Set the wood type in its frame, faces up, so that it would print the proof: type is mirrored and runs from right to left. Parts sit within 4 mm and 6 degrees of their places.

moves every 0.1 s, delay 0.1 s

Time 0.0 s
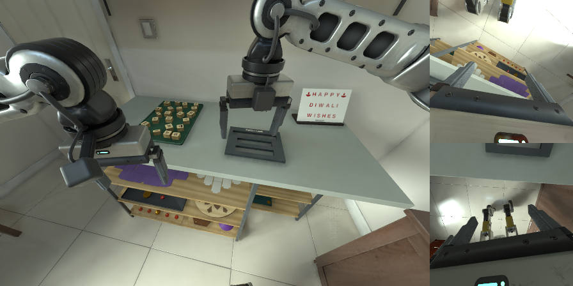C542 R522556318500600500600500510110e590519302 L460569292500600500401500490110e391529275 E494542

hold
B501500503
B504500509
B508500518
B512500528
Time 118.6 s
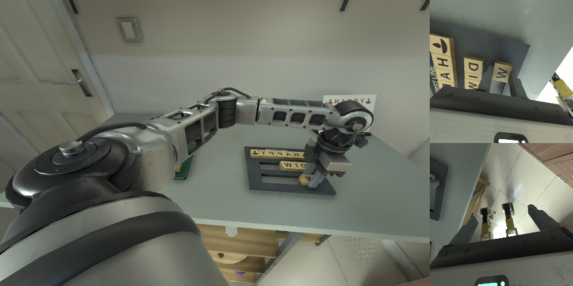C537 R588556259500600500562500421110e611520193 L575594322499600500492500400033e505542338 E552537

hold
hold
hold
L500498500
L500496500
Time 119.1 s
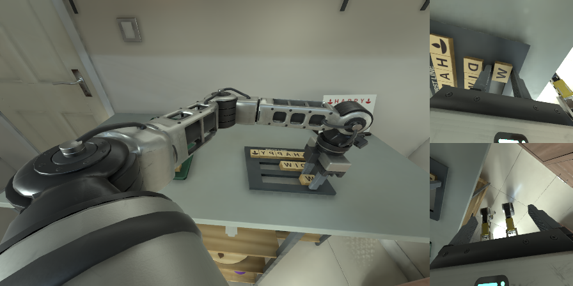C537 R588556259500600500562500421110e611520193 L575594322499600500492500400044e505542338 E552537

L499489501
L498479502
L492478507500502500500
L483487514500505500500
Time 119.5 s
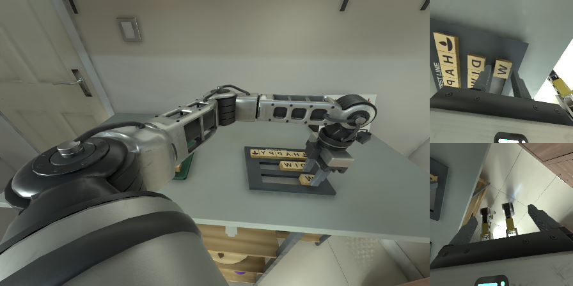C537 R588556259500600500562500421110e611520193 L574588322500600500491500400044e504538339 E552537

L471495522500507500500
L461499528500510500500
L453500530500512500500
L449500530500512501500
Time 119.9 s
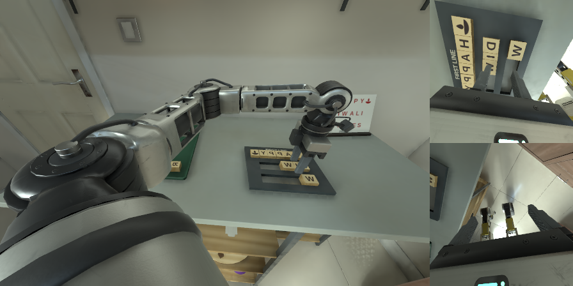C537 R588556259500600500562500421110e611520193 L560585332500600500479500402044e487538345 E552537

L447500528500512501500
L446500526499512500500
L445500523499512500500
L444500520500512501500
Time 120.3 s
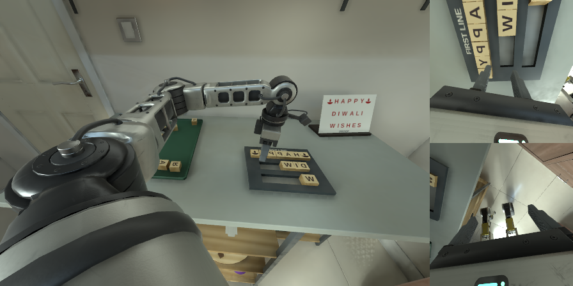C537 R588556259500600500562500421110e611520193 L540585343500600500464500407044e468538348 E552537

L443500517500512501500
L443500514500512500500
L442500511500513500500
L441500508500513501500
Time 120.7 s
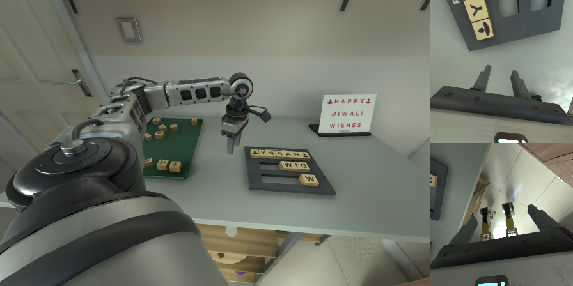C537 R588556259500600500562500421110e611520193 L512585351500600500445500416044e438536340 E552537

L440500505500513501500
L440500503500513500500
L440500499499513500500e453493460
L441500496499513500500e459496457
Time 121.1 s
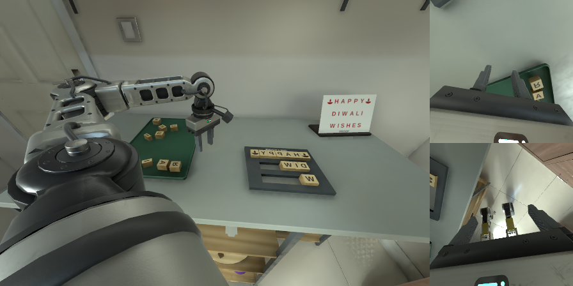C537 R588556259500600500562500421110e611520193 L486585353500600500430501429044e416533325 E552537

L441500493500514501500e464497454
L441501490500515501500e466497449
L442501487500514500500e472498447
L445502485500514500500e477497446
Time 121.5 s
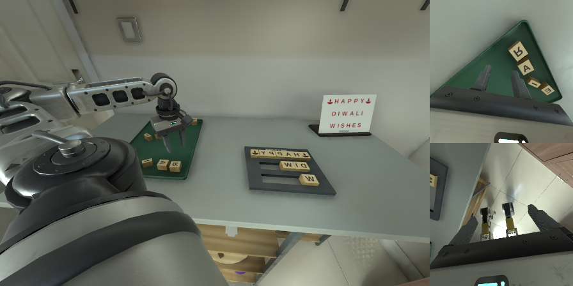C537 R588556259500600500562500421110e611520193 L460586349500600500416500445044e401532302 E552537

L453504485500513501500e484497453
L465505487500510501500e491499465
L478506492500507500500e496501479
L489505496
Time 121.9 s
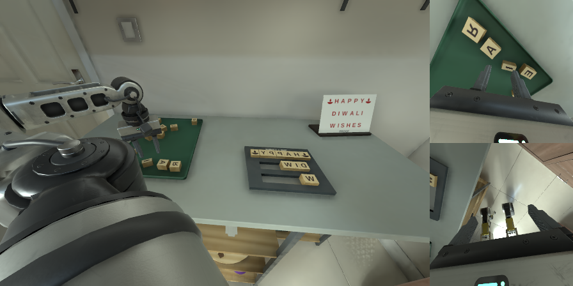C537 R588556259500600500562500421110e611520193 L443587344500600500409500459044e396531288 E552537

L496503499
hold
hold
hold
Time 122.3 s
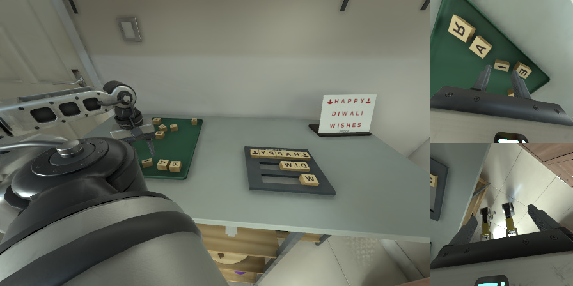C537 R588556259500600500562500421110e611520193 L440588343501600500408501462044e396531285 E552537

L500505501500501501500
L501511501
L501514501
L500514500
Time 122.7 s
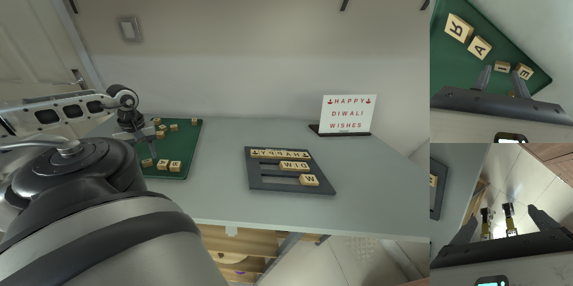C537 R588556259500600500562500421110e611520193 L440592343500600500407500462044e396531286 E552537

L500509500
L500503500500500500476
L500501500
hold
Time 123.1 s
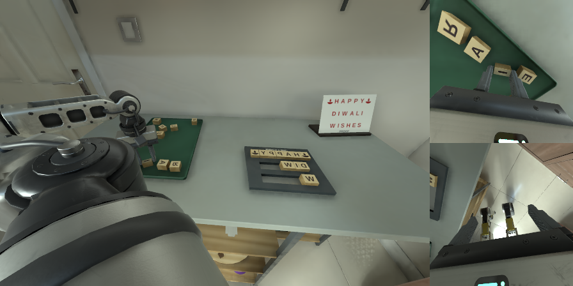C537 R588556259500600500562500421110e611520193 L440594343500600500407500462033e396532286 E552537

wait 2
L500500500
L500499500
L500497500
L500492500
L500482500e500500499
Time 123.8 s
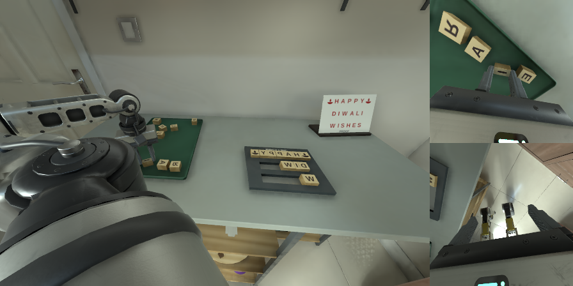C537 R588556259500600500562500421110e611520193 L440593343500600500407500462033e396531286 E552537

L501474500e500502500
L505477502500499500500e501500505
L512485504499496500500
L525493509499493500500
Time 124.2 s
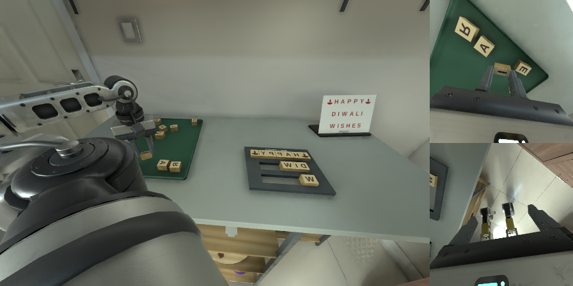C537 R588556259500600500562500421110e611520193 L443584344500600500408500460033e397531289 E552537

L537498512500489500500
L548501513501487500500
L555501512501486499500e522505550
L558500510500485499500
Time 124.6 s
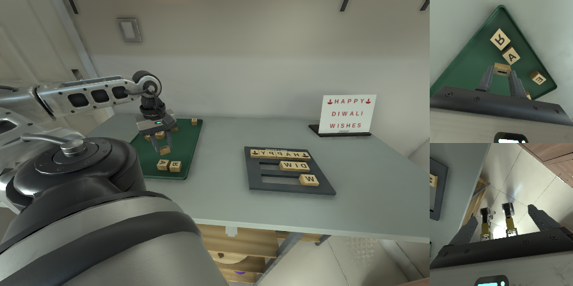C537 R588556259500600500562500421110e611520193 L462584349500600500417500444033e403531308 E552537

L558499508500485500500
L559500504500485500500
L559500501500485499500
L559500497500486499500
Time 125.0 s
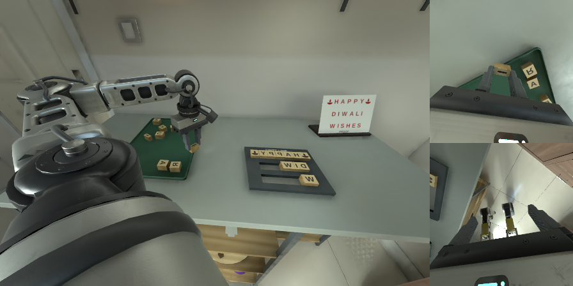C537 R588557259500600500562500421110e611520193 L485584351499600500430499429033e415533324 E552537

L559500495500486499500
L558500492501486500500
L557500489501486500500
L557500486500487499500
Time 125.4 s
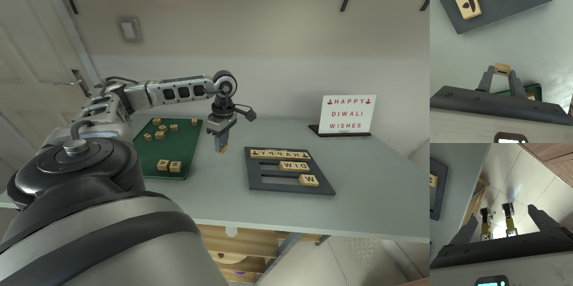C537 R588557259500600500562500421110e611520193 L513584348499600500448500414033e442537343 E552537

L557500484500487499500e554504515
L556500481500487500500e555500511
L555500478500487500500
L553500475500486499500
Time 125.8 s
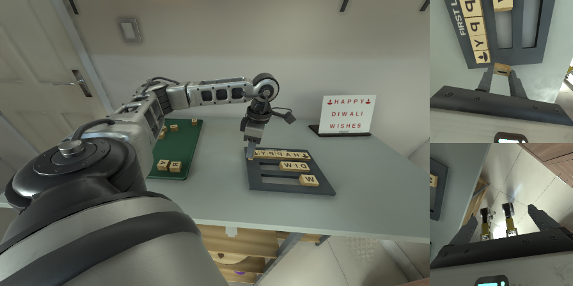C537 R588556259500600500562500421110e611520193 L538583340499600500466499406033e467537348 E552537

L552500473500486499500
L549502471501487499500
L545503471501489500500
L535505475500491500500
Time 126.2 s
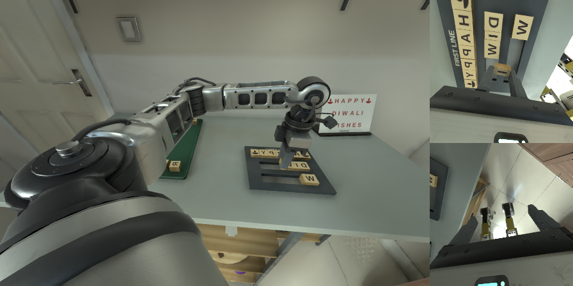C537 R588556259500600500562500421110e611519193 L557584329500600500483500401033e485538346 E552537

L524507482500493499500
L513507490500496499500
L505504496
L501502499
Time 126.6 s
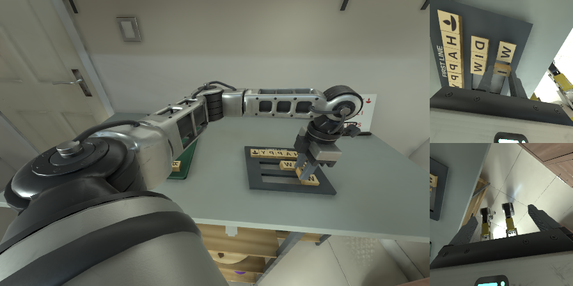C537 R588556259500600500562500421110e611519193 L567586322500600500492500400033e498539342 E552537

hold
hold
hold
L500502500
L500504500
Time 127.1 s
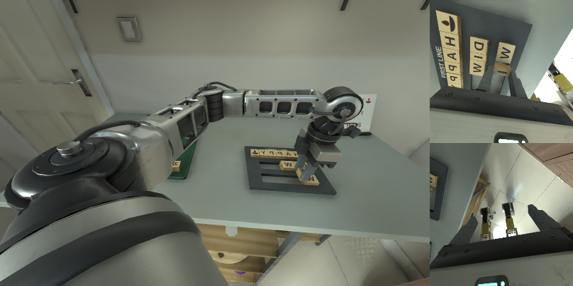C537 R588556259500600500562500421110e611519193 L567587322500600500492500400033e498540342 E552537

L500507500
L500509500
L500510500
L500509500
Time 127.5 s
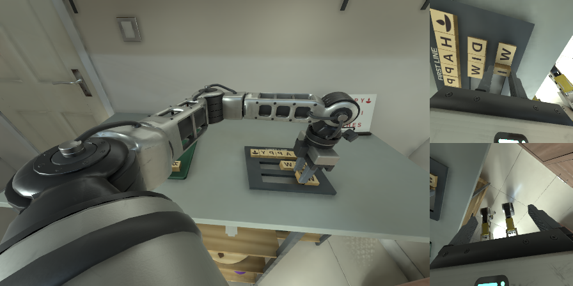C537 R588556259500600500562500421110e611519193 L567590322500600500492500400033e498541342 E552537

L501508500
L502506500
L502504500
L502503500
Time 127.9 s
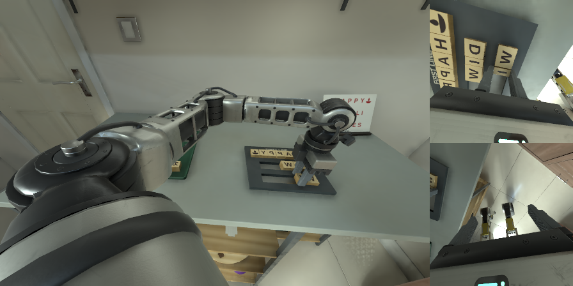C537 R588556259500600500562500421110e611519193 L567593322500600500492500400033e498542342 E552537

hold
hold
L500501500500500500511
hold
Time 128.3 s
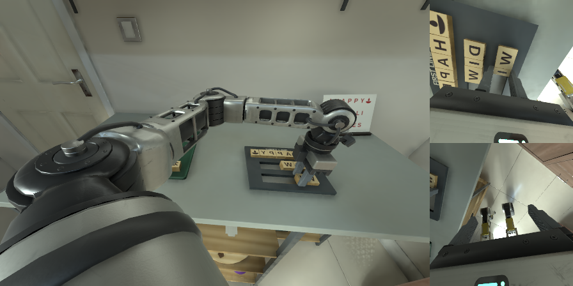C537 R588556259500600500562500421110e611519193 L567593322500600500492500400044e498543341 E552537

hold
hold
L500499500
L500497500
L500493500
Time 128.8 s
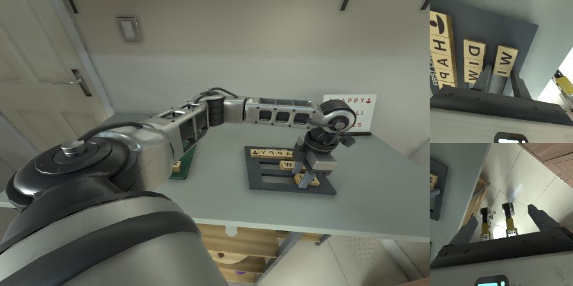C537 R588556259500600500562500421110e611519193 L567593322500600500492500400044e498543341 E552537

L500484500500499500500
L498476502500497500500
L491479509500491500500
L483489518500483499500
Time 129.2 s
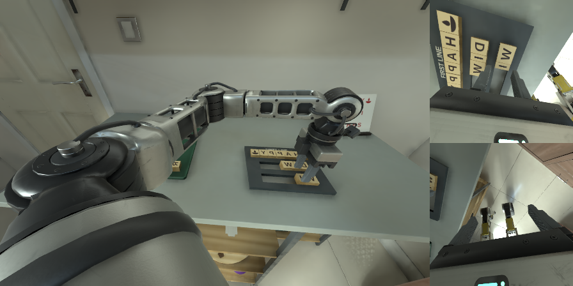C537 R588556259500600500562500421110e611519193 L566585324500600500498500400044e497539342 E552537

L473496529500473498500
L464499537501464498500
L459500543501459498500
L457500545500457498500
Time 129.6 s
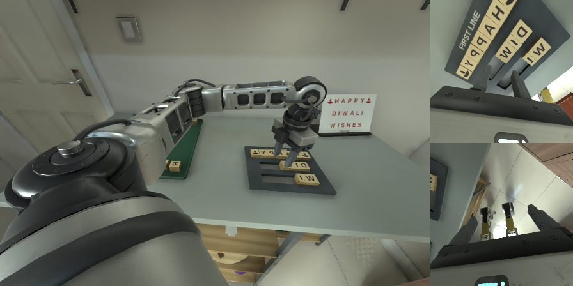C537 R588556259500600500562500421110e611519193 L551584339503600502547501412044e479539347 E552537

L457500545499456498500
L457500545499456497500
L457500546500456497500e457494497
L456501546499456497500
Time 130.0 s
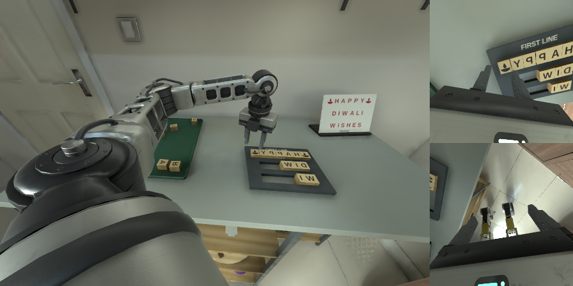C537 R588556259500600500562500421110e611519193 L532584359505600503591497459044e459538347 E552537

L457500545499456497500
L457500545499457497500
L457500545498457496500
L456500545498456496500
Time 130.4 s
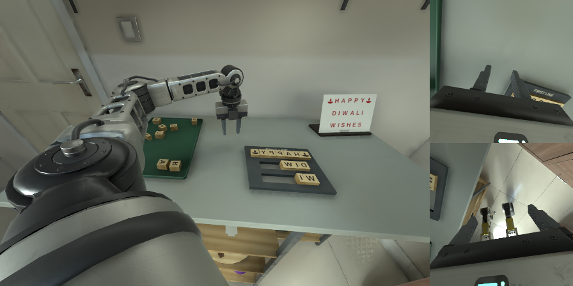C537 R588556259500600500562500421110e611519193 L513584379508600505597491525044e445537343 E552537

L456500545498457496500
L457500546498457496500
L457500546497457496500
L457500545497457495500
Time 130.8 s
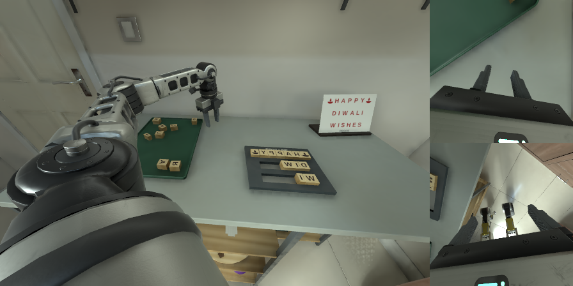C537 R588556259500600500562500421110e611519193 L494584399511599507560488579044e440537342 E552537

L458502544497458495500
L461504541497461496500
L470505533498469496500
L479505524498478497500
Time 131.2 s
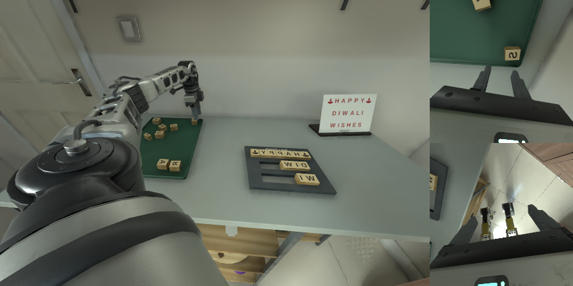C537 R588556259500600500562500421110e611519193 L478585414513599508511490599044e443537343 E552537

L489505513499488499500
L496504505500495500500
L499502502
hold
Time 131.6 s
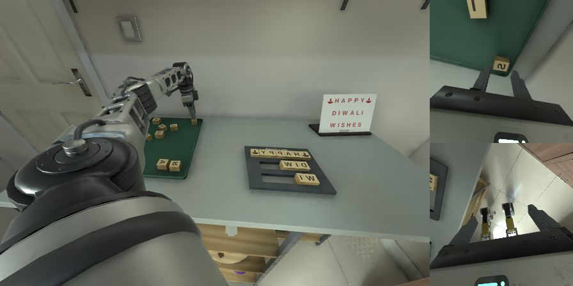C537 R588556259500600500562500421110e611519193 L474587419514599509494492599044e449538345 E552537

hold
hold
L500506500
L501513499e497500499
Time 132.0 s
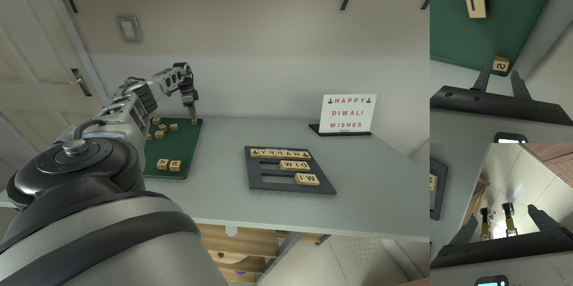C537 R588556259500600500562500421110e611519193 L474588419514599509495491599044e449538345 E552537

L501516499
L500515500
L500510500
L500504500500500500476
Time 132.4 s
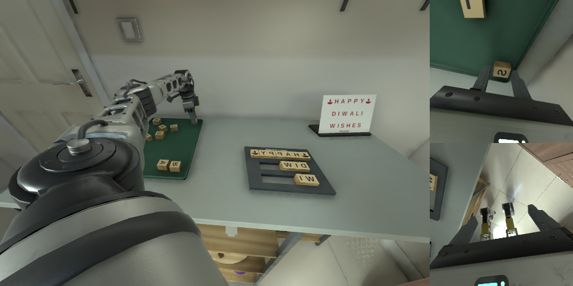C537 R588556259500600500562500421110e611520193 L474594419513599509495491599044e448539344 E552537

hold
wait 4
L500499500
L500496500
L500491500
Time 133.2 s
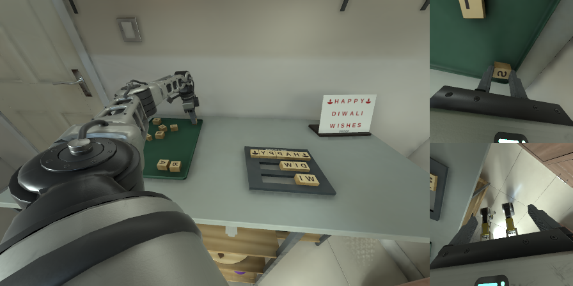C537 R588556259500600500562500421110e611520193 L474594419513599509495491599033e448539344 E552537

L500482500
L501475499500501500500
L504477495500504501500
L509485490501510502500
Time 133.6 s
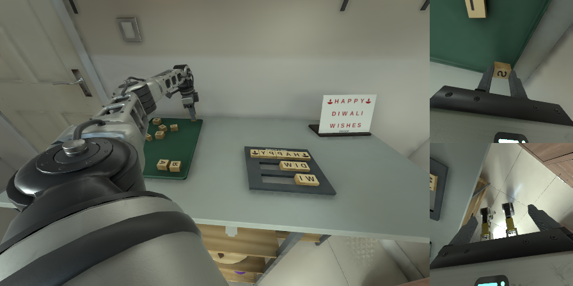C537 R588556259500600500562500421110e611520193 L474587419514599509495491599033e448537344 E552537

L519493480502520503500
L529498469502530505500
L537500460501538506500
L541500455501543507500
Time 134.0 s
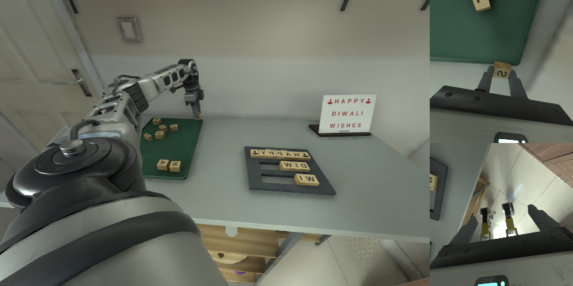C537 R588556259500600500562500421110e611520193 L482583411511599509524489596033e443536343 E552537

L542500452501545507500
L544500452500546506500
L544501452499546505500
L544501453498546505500
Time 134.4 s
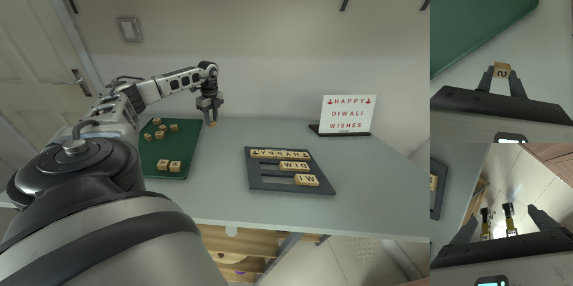C537 R588556259500600500562500421110e611520193 L500583391505600505579493561033e442537342 E552537

L543500453498546505500
L543500453498546505500e529500508
L543500453497545504500e532500507
L543499453496545504500e537501506
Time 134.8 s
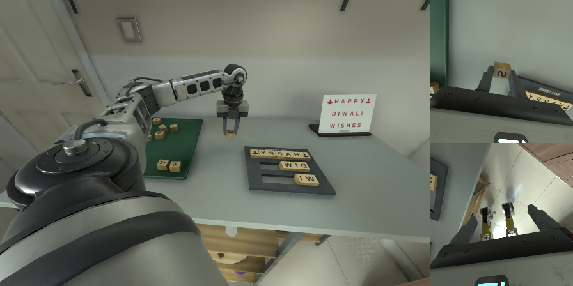C537 R588556259500600500562500421110e611520193 L519583370499600501600501495033e452538346 E552537

L543500453495545503500e541502504
L543500453495546503500e546500502
L543501453494546502500
L543500453493545502500
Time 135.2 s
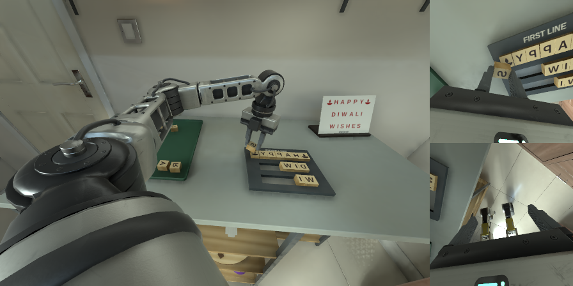C537 R588556259500600500562500421110e611520193 L540583347492600497567503426033e476538347 E552537

L541501454493544502500
L539504457493541501500e547494488
L531506466494533500500e538494488
L522506476496524499500e527498490
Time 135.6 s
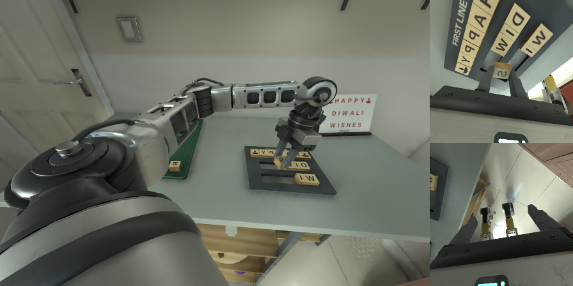C537 R588556259500600500562500421110e611520193 L558584328486599493510495401033e496537343 E552537

L512507487497514500500
L505504495
L501502499499501500500
hold
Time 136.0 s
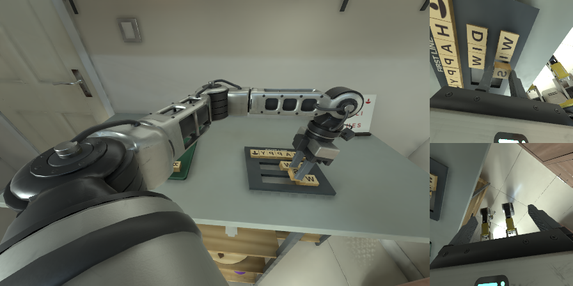C537 R588556259500600500562500421110e611520193 L562587323485599493492491401033e500538341 E552537

hold
L499502500
L498504500
L498507500
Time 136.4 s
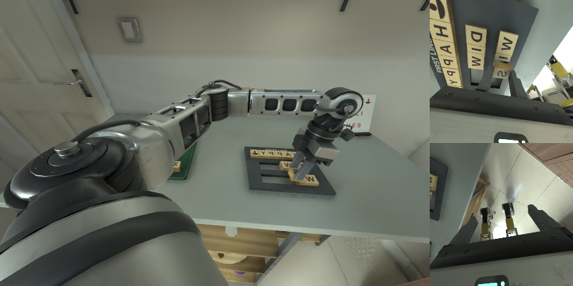C537 R588556259500600500562500421110e611520193 L562587322485599492492491401033e500538341 E552537

L499509500
L500510501
L501509501
L501508500
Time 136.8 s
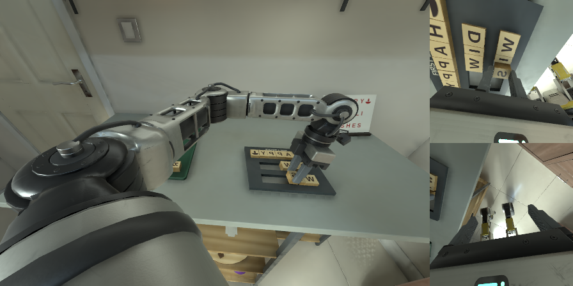C537 R588556259500600500562500421110e611520193 L562591322485599492492491401033e500540341 E552537

L502507499
L502505500
hold
L501501500
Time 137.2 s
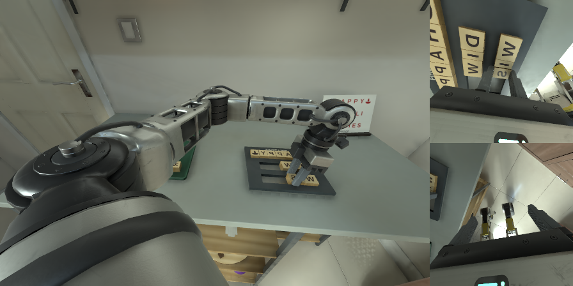C537 R588556259500600500562500421110e611520193 L563593323485599492492491401033e500541341 E552537

hold
hold
L500500500
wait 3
L500500500500500500511
hold
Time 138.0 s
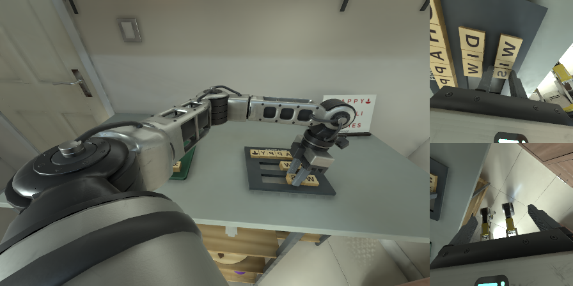C537 R588556259500600500562500421110e611520193 L563593322485599492492491401034e500541341 E552537

hold
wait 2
L500498501
L500492501
L500481500
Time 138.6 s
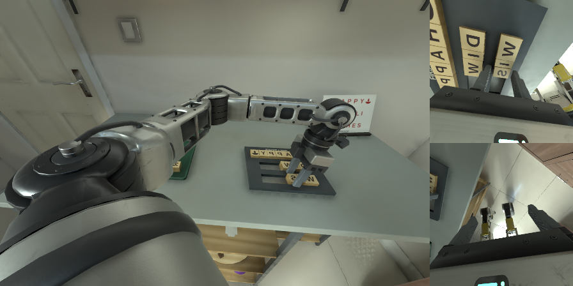C537 R588556259500600500562500421110e611520193 L563593323485599492492491401044e500541341 E552537

L495477501501499500500
L485483505501496500500
L473492510501493500500
L459497515502489499500
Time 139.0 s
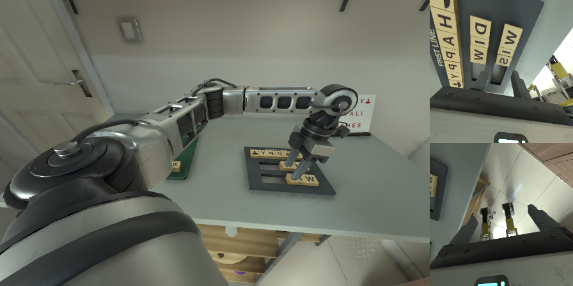C537 R588556259500600500562500421110e611520193 L558585324485599493496492400044e497538342 E552537

L448499517503486499500
L442500519503485500500
L440500519502485500500
L439501518502485499500
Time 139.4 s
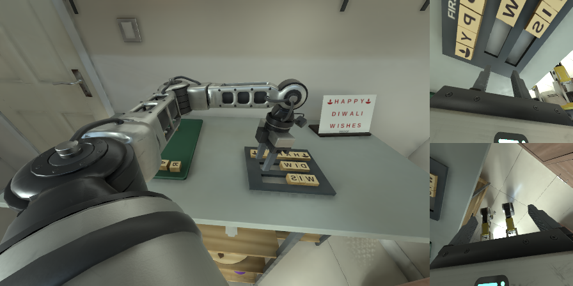C537 R588556259500600500562500421110e611520193 L535584332488599495516497401044e475537347 E552537

L439501518502485499500
L439500517502485500500
L439500516502485500500
L439500516502485499500
